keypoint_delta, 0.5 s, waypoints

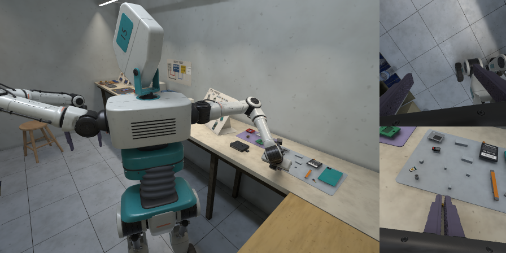R 511 619 821, 50 69 53, 73 0 -68, 6. L -552 532 861, 0 100 0, 95 0 32, 128. Base. Camera 1446, 1 42 91, 100 -2 0

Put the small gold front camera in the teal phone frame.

R524478527455548455461547449 L500500500 B500500500
